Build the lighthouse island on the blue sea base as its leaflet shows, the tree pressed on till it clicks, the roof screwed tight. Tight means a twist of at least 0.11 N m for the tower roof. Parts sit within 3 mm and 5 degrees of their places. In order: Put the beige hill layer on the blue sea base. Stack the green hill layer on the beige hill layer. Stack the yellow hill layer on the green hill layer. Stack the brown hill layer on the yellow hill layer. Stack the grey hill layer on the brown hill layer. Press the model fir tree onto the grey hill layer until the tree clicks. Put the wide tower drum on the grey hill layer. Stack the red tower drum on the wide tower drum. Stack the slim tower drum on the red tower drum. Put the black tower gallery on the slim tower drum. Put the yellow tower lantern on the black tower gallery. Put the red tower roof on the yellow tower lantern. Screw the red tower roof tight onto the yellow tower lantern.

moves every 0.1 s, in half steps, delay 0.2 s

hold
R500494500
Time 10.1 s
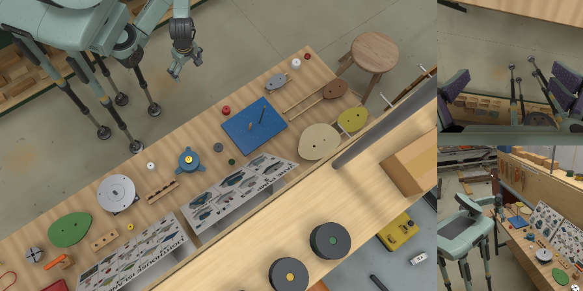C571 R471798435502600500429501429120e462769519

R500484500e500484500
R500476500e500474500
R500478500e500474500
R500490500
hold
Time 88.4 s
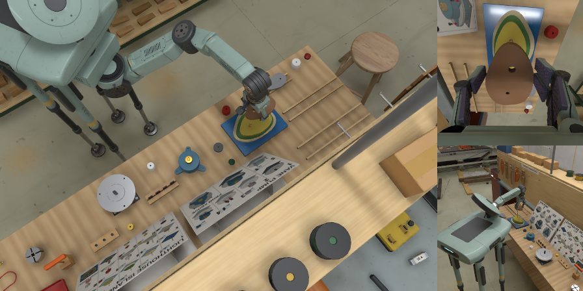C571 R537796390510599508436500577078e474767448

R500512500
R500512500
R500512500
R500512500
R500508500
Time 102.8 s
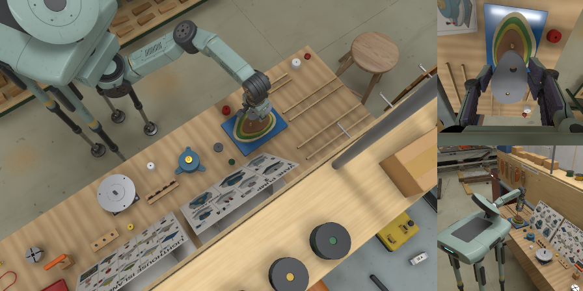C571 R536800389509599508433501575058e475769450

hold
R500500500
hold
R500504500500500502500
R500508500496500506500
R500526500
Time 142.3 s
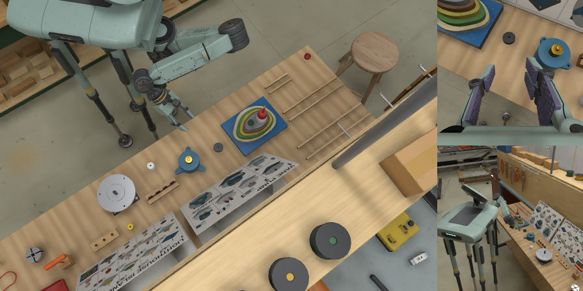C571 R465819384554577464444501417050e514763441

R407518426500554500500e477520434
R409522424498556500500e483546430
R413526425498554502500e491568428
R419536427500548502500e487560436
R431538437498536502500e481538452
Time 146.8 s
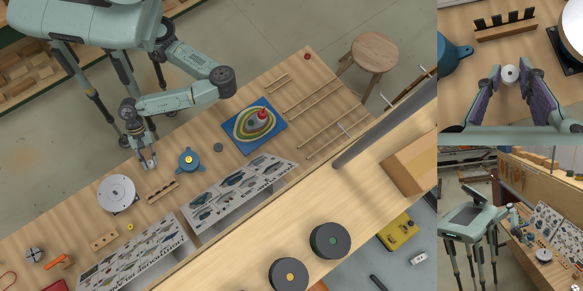C571 R433837351522576439406500466030e506782411

R585440543500480500500
R589444542502480500500
R593446542502480498500
R593448542500482498500
R595452544500482498500
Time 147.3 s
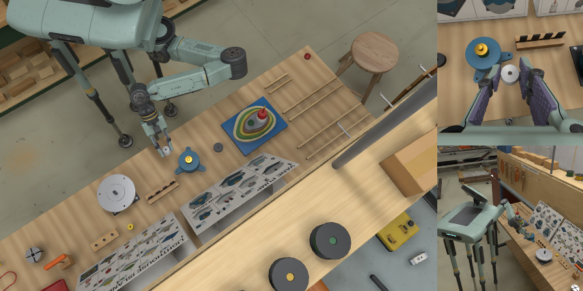C571 R452822361531577444413499452030e516777428

R595454544500482500500e534510587
R599452544500480500500e530514588
R597454542500482498500e525516586
R599456542500482498500e514496602
R599458542500482500500e504486608
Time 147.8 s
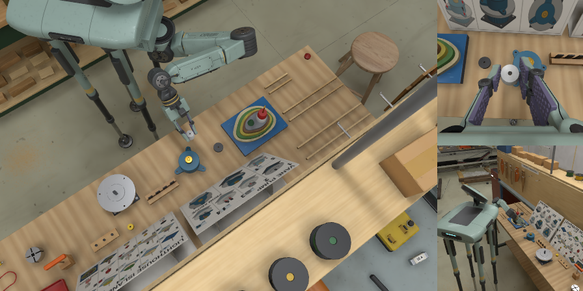C571 R477809373540576449421499438030e526778452

R601458542500482500500e500494600
R603460544500482500500e499510584
R603464542500482498500e497510576
R603464542500482498500e483488584
R603468542500480498500e479486580
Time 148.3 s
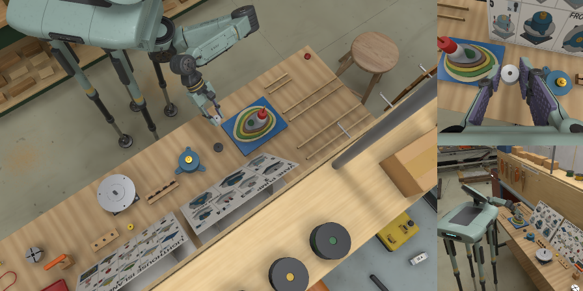C571 R502799385547577456432499427030e528779477

R603472540500482500500
R601480534500482500500
R591488528500484498500
R570496521500488498500
R546502511500492498500
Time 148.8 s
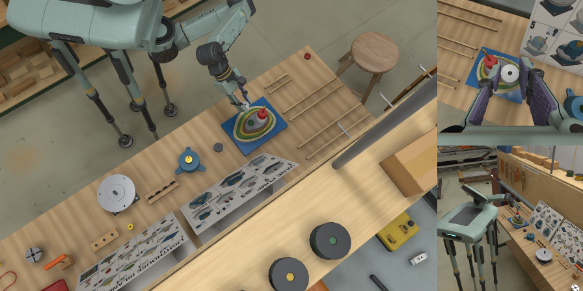C571 R528792395553577464444499417030e524780495

R524504504
hold
hold
hold
R512502500
R528502500
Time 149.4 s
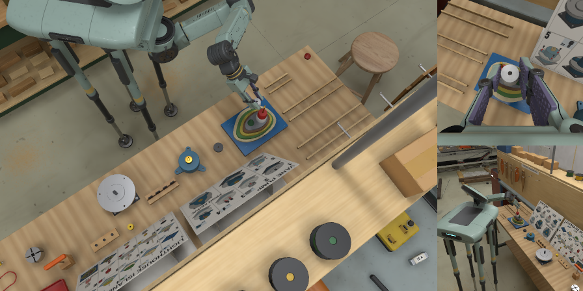C571 R537792397556576466448500415030e524781498

R540504499
R542506499502500500500
R528508500
R512510500
R502512500e504512500
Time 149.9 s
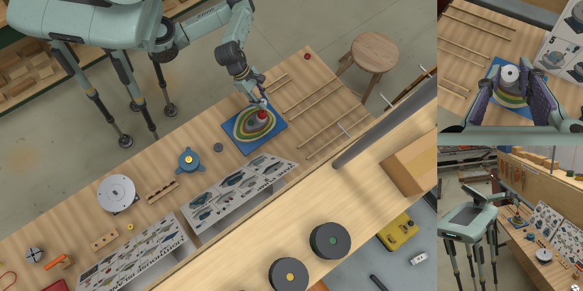C571 R545793397555577467448501414030e524783499

R500514500
R500514500
R500512500
R500512500
R500510500
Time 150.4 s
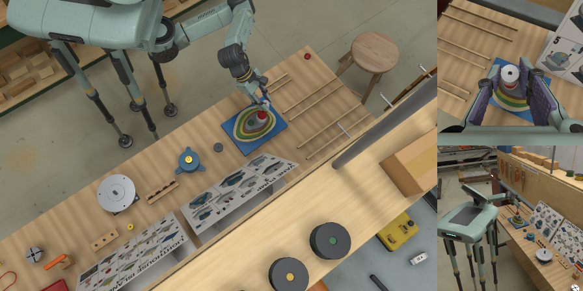C571 R546796397556576467448501415030e525785499

R500506500
hold
hold
R500508500500500502500
R500518500500500504500
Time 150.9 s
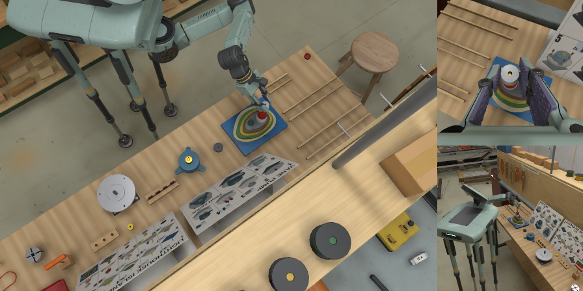C571 R546798397556576467448501415030e525786500

R500534500
R500544500
R498544500
R500536500
R498524500
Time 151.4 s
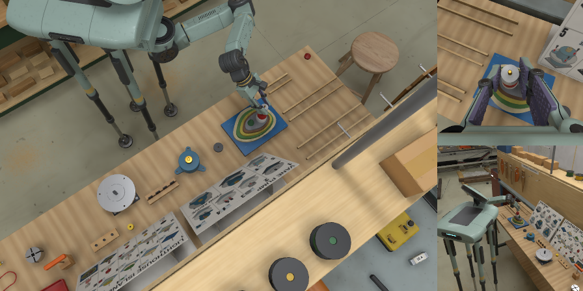C571 R546806397554577467448500414030e525790501

R500514500
hold
hold
hold
R498502500500500500514
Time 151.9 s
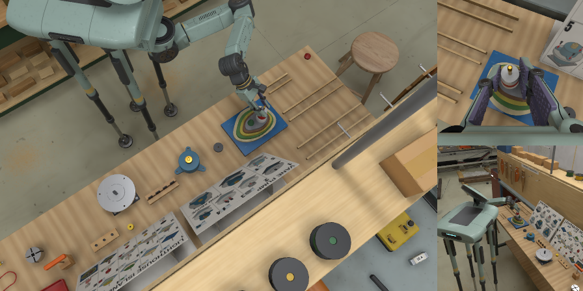C571 R546809397554577467448500414030e526792502

R500502500500500500512
hold
hold
hold
hold
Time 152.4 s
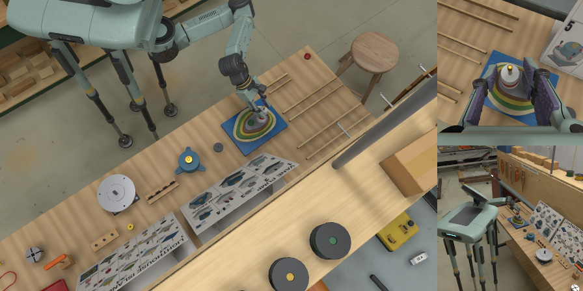C571 R546810397554577467448500414042e526792502

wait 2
R494486504
R486472506500500500516
R478460508
R468464505502500502500
R444484487508504508500
R423510465514506516500e515478438
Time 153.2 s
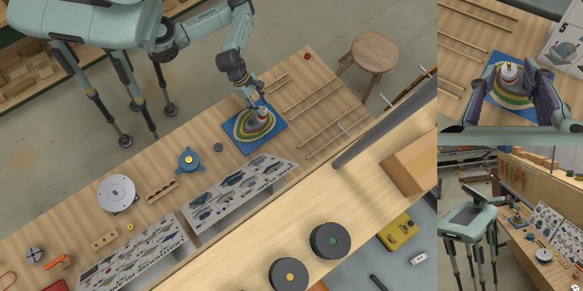C571 R542804399554577467448500414048e525789502

R415532449516508524500e519484418
R415544443520510528500e516486408
R417552443522510528500
R419556443520510528500
R425562443520510528500e505496416
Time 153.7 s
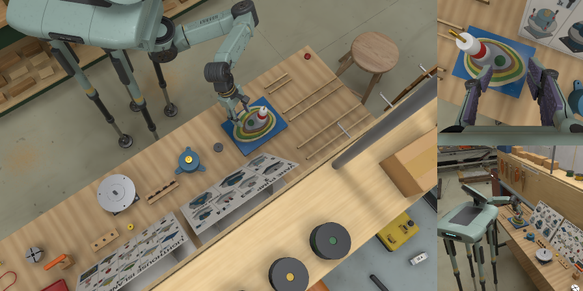C571 R522809388537589476442502418058e528784486

R429566445518512528500e499494424
R439568451514510524500e499506434
R449570459512508520500
R468558473506504512500
R482540486
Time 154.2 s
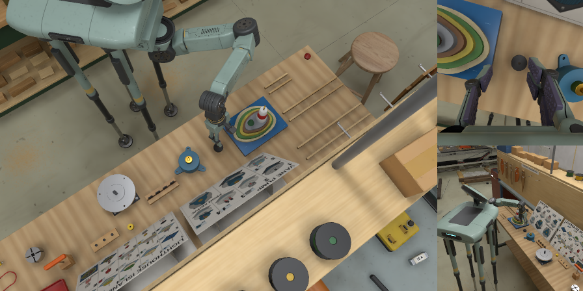C571 R504826374514598489435501424058e529783464

R494518496500500502500
hold
hold
R500500500
R500502500
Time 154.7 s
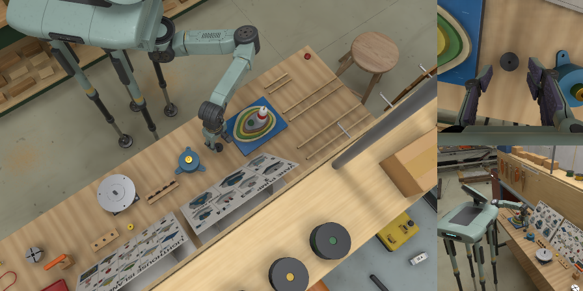C571 R501833371510599491434500425058e530787459

R502514500
R502526500498500498500
R504536500
R504540500
R504538500
R502532500
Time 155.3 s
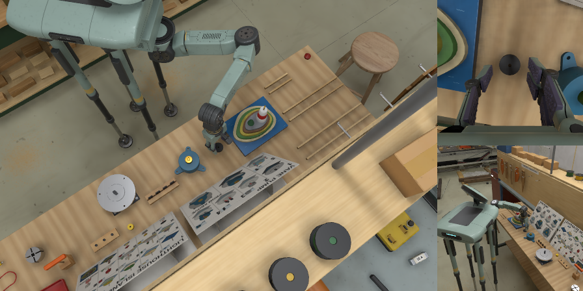C571 R502839371511599490434500425058e530789459

R500522498
R500516498
R500508500
hold
R500500500
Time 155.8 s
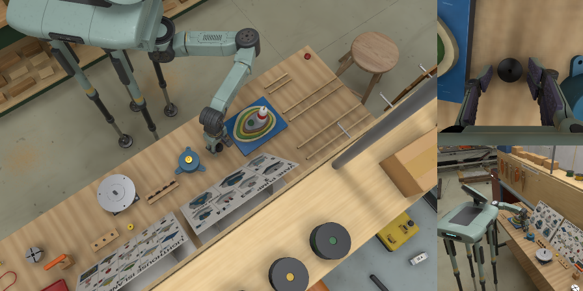C571 R502846371511599491434500425058e531792459

R500500500500502500472
hold
R500500500500500500500
hold
hold
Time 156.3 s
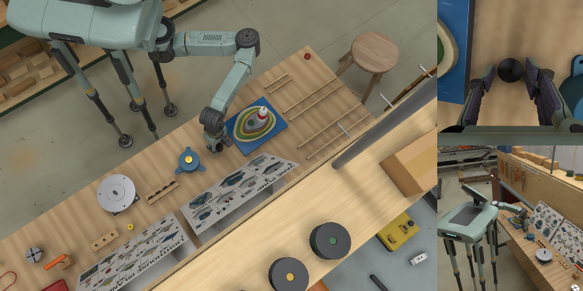C571 R502846371511599490434500425046e531792459

hold
hold
hold
hold
hold
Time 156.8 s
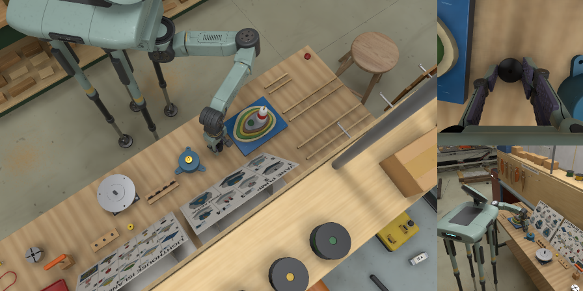C571 R502846371511599490434500425040e531792459

R500488500
R500474502
R504460504500502500500
R508452508500506500500
R520438518500514500500e498484524
R529428530500518500500e501488536
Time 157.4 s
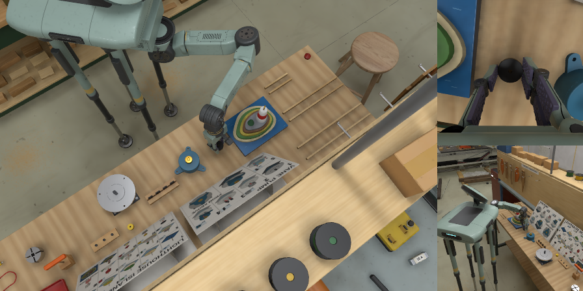C571 R503840371511599490433500426040e531790460

R539420539500522500500
R545418545502524500500
R549420549502524500500
R551422551500524500500e485460560
R551426551500524498500e483460558
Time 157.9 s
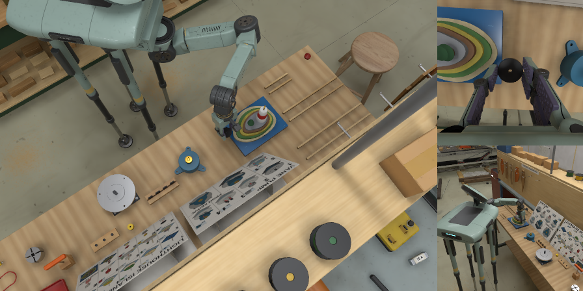C571 R511820380509599488421500439040e530786470

R555426551500526498500e485470548
R557432551502526500500e493492536
R563436551502524500500e487480538
R563446545502520500500e481470536
R563458535500516498500e486478526
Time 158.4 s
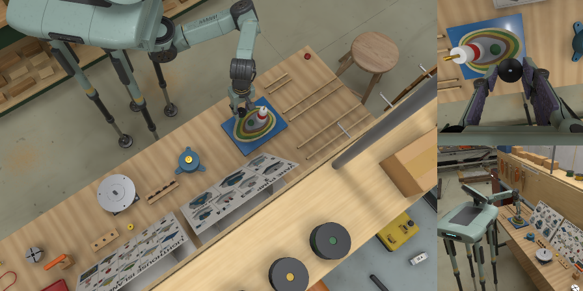C571 R525801394506599486409500459040e527779483

R552478521500510498500e494492512
R538496507e500502502
R518502502
R506502500500500500500
R500500500
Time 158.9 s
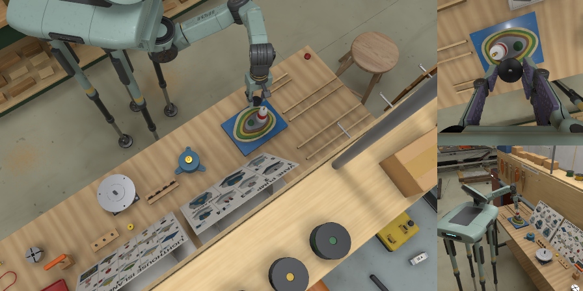C571 R538794400505599486405500468040e524776489

hold
R502500498
R512500494
R524502490
R536502485
R540504483
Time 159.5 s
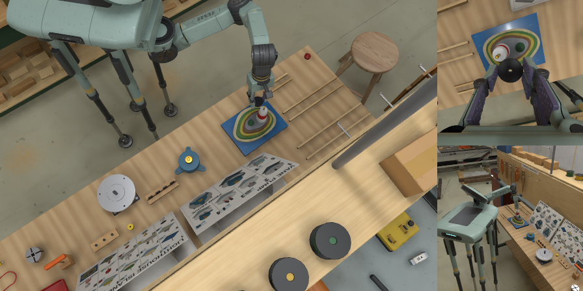C571 R540794400505599486405500468040e525776488

R528508490
R512512494
R502512500
R500512500
R500512500
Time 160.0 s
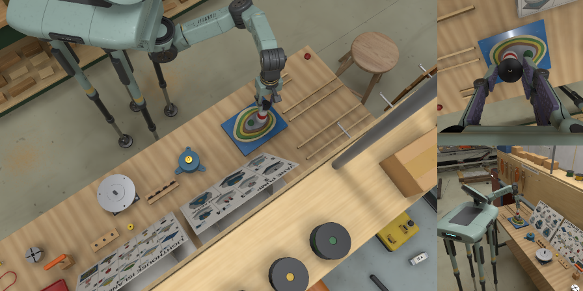C571 R546796397505599486405500468040e526777484

R500514500
R500512500
R500510500
hold
hold
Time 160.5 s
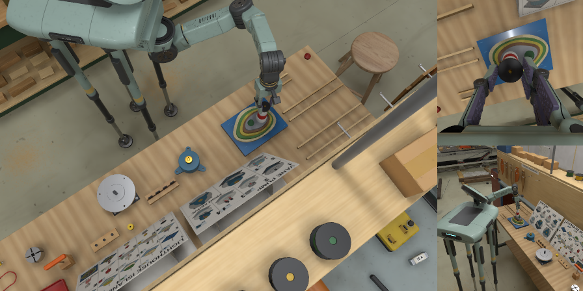C571 R546799397505599486405500468040e526778485

R500500500
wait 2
R500506500
R500514500
R500520500
R500520500
R500516500
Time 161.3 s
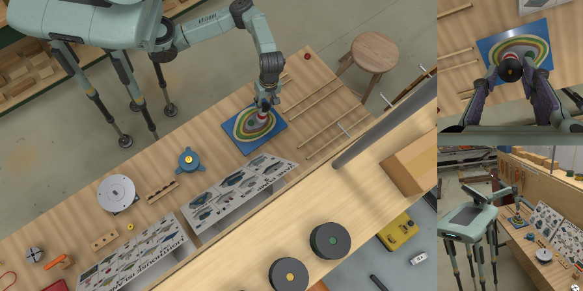C571 R546802397505599486405500468040e527780486

R500512500
hold
hold
R500502500500500500515
R500502500500500500512
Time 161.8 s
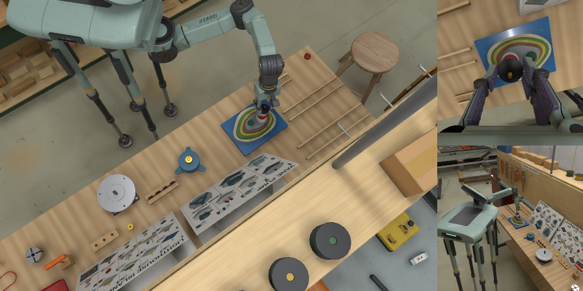C571 R546805397505599486405500468040e527781487

hold
hold
hold
hold
R500484500
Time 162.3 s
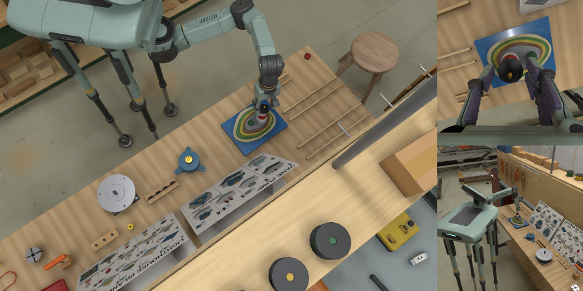C571 R546805397505599486405500468052e527781487

R498466502500500500488
R494450500
R484446494500502500500
R459454471498508500500
R433468449494512500500
R415486433490516500500
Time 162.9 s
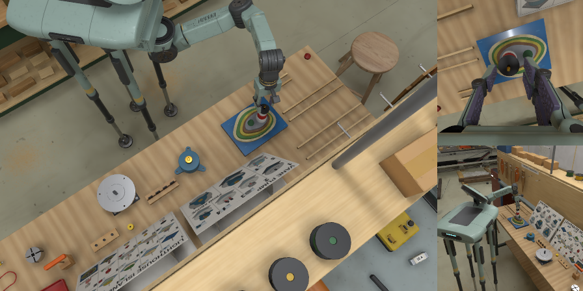C571 R544795396505599485405500469040e525775483

R411498430490518502500
R409508428490518502500e507508450
R409512426490516502500
R409516428490516502500
R407516426490516502500
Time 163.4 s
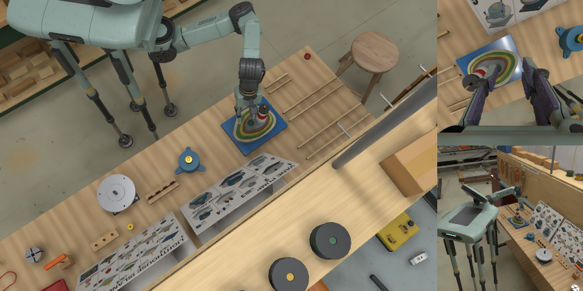C571 R524793381502598478402498482040e526774474

R409518428490516502500
R411522426490516502500
R413524427490516502500
R411524428490516502500
R411524428490516502500
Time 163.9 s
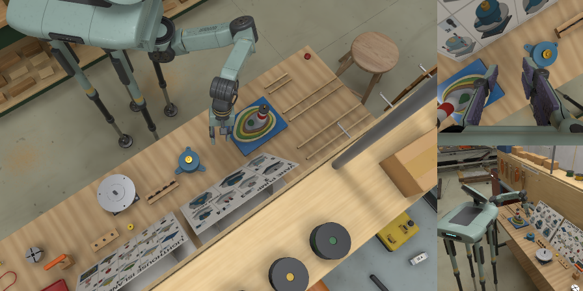C571 R501797361497596471400496496040e525775459

R413524427490516502500e485512428
R413528427490516500500e483516426
R411530428490516500500
R413530427490516502500
R413530425488516502500
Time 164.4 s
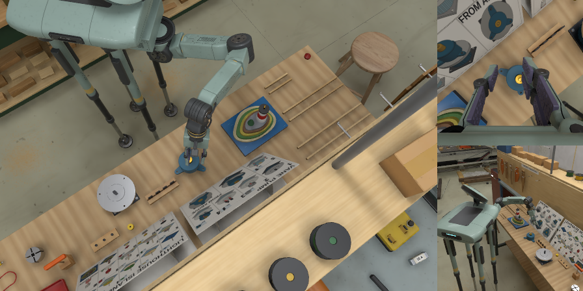C571 R478804342492593464401495510040e522777440

R415532427488516502500
R415532427490516502500
R415534427490516502500
R413536427488516502500
R417536429488516500500
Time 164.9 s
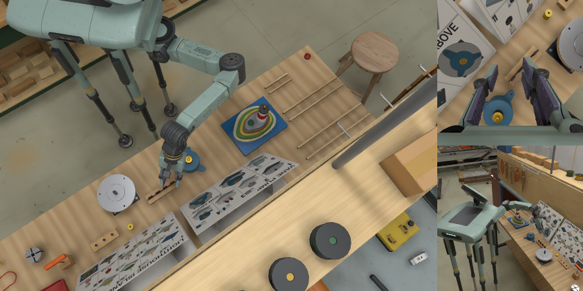C571 R456812323485590458403495525040e513781421

R417538427488516500500
R419540427488516502500
R421544429488518502500
R425548433488518502500
R433548439488516500500
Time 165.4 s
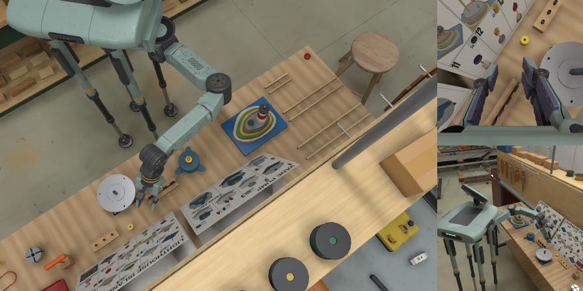C571 R431822303476585453409497541040e498789401

R453540455490514500500
R473528470492510500500
R492516486
R498506496498502502500
hold
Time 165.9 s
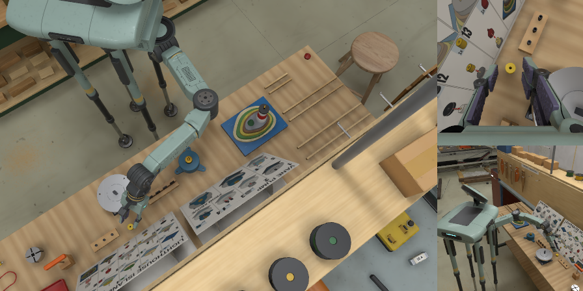C571 R418832291470582451414500551040e490795394

hold
R500512496
R498524494
R496536492498500498500
R494538492
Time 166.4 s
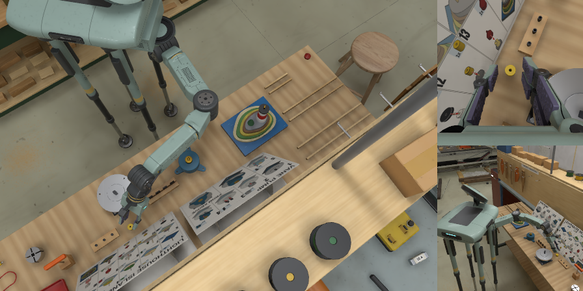C571 R418833291469581450415500552040e490796394

R494536492
R496530492
R498522494
R498516496
hold
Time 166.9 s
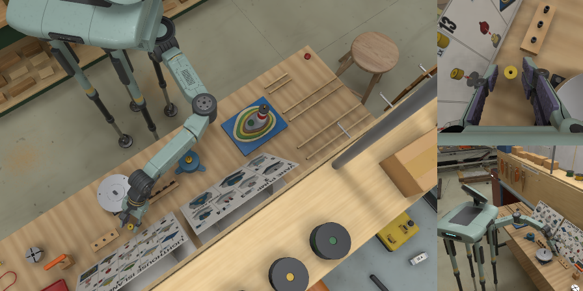C571 R417843288470581449415501552040e488801392

hold
R500500500
R500500500500498500472
hold
hold
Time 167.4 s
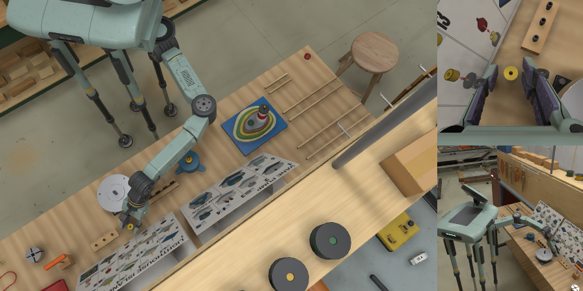C571 R417844288470581449414501552039e488801392

hold
hold
hold
hold
hold
